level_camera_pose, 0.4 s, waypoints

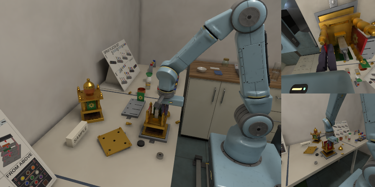R 124 470 723, 1 100 0, -96 0 27, 3. Base. Camera 590, 2 46 89, 100 -3 0
R531618431501600500404500527003 B500500500

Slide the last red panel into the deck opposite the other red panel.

R531618431501600500404500527018
